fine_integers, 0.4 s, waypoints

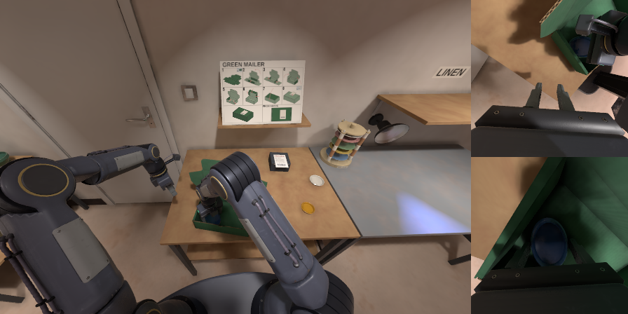R 446 54 18, 0 0 -100, 45 -89 0, 79. L 515 217 169, -5 -17 -98, -88 -46 13, 30. Base. Camera 56 -10 767, 73 -10 -68, -13 -99 0
44590,5413,1841,30551,7309,25,7937,51450,21662,16853,25446,-15214,622,3040,0,0,0

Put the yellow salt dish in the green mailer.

44385,4094,10040,30610,7048,35,7937,51447,21650,16859,25455,-15219,613,3040,3,0,0
